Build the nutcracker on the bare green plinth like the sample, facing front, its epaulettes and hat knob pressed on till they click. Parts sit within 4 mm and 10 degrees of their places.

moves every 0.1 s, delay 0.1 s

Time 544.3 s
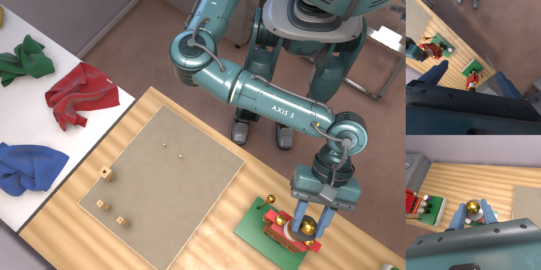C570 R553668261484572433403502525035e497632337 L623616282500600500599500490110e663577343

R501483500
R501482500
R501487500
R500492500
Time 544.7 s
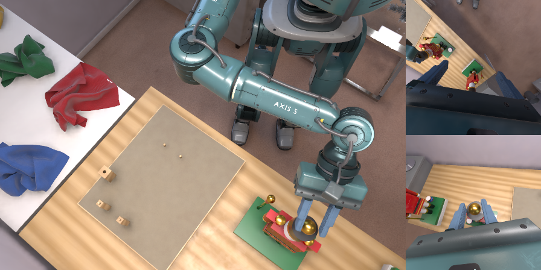C570 R553662261484572433403502525035e497629337 L623616282500600500599500490110e663577343

R500497500
hold
R500500500500500500465
hold
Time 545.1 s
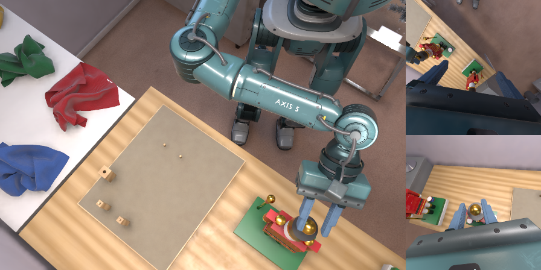C570 R553660261484572433403502525035e497628337 L623616282500600500599500490110e663577343

hold
hold
hold
hold
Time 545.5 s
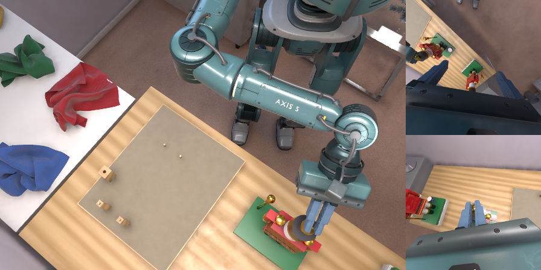C570 R553660261484572433403502525004e497628337 L623616282500600500599500490110e663577343

hold
R500501500
R500502500
R500505500
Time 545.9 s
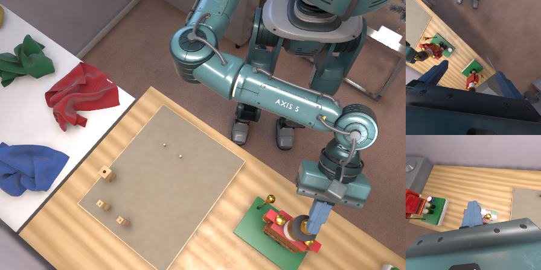C570 R553660261484572433403502525000e497628337 L623616282500600500599500490110e663577343

R500507500
R500510501
R500513501
R500515501
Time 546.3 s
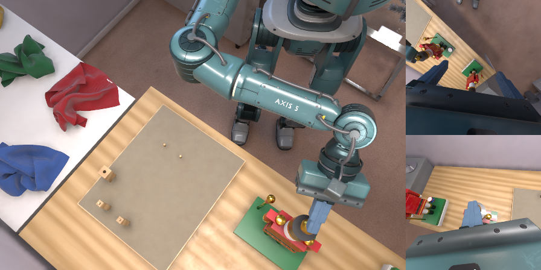C570 R554661261484571432403503525000e497629337 L623616282500600500599500490110e663577343

R500517500
R499518500
hold
hold
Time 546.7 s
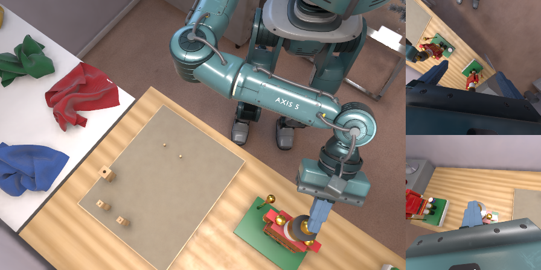C570 R554661262484570430403503525000e497630337 L624616283500600500599500490110e663577343

hold
R500501503502500500500e499495499
R502486509501500500510
R506478520499500500507
R509481536499500500525
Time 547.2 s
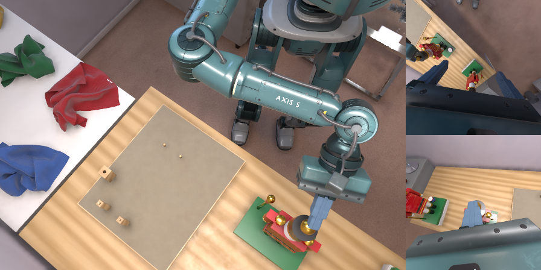C570 R554659263484570431403503525002e496627337 L623616282500600500599500490110e663577343

R511487544500500500500
R512493546501500500540
R512497545501500500536
R511498542500500500540
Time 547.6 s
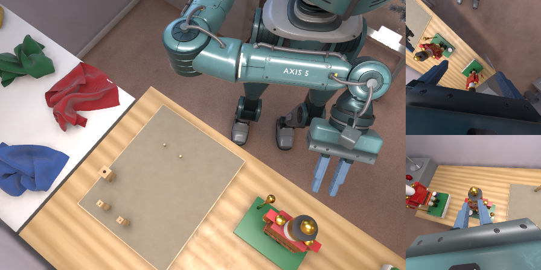C570 R559653281485570430403503524026e495625338 L623616282500600500599500490110e663576343

R508499532500501500535e504489499
R505500521e501482501
R503500510
R501500503
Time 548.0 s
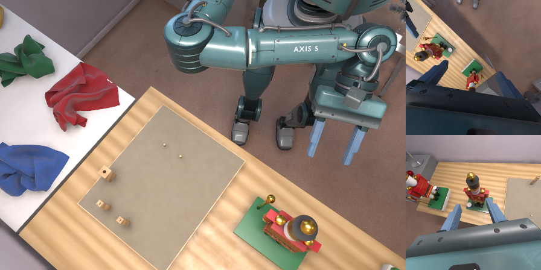C570 R562652295484569430403503525062e495620338 L623616282500600500599500490110e663577343

hold
hold
hold
hold
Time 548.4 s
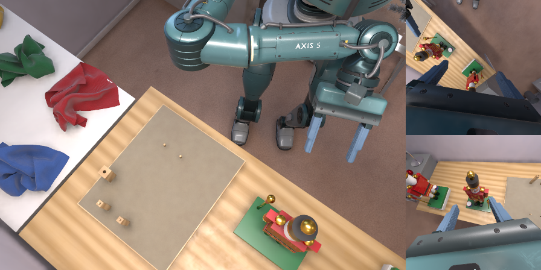C570 R562652295484570430403503525070e496620338 L623616282500600500599500490110e663577343

hold
hold
hold
hold
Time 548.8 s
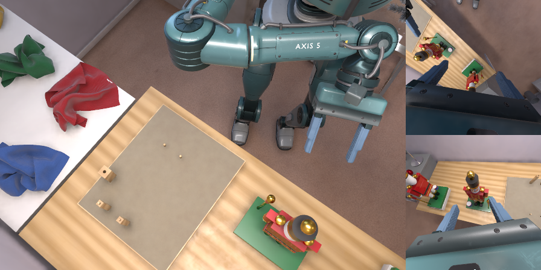C570 R562652295484570430403503525070e496620338 L623616282500600500599500490110e663577343

hold
hold
hold
hold
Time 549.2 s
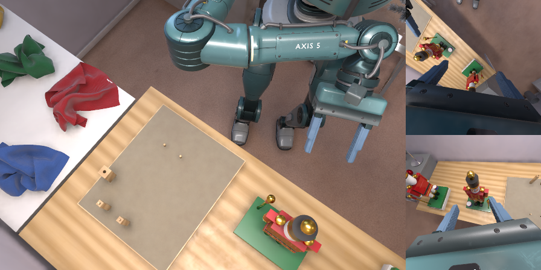C570 R562652295484570430403503525070e496620338 L623616282500600500599500490110e663577343

done
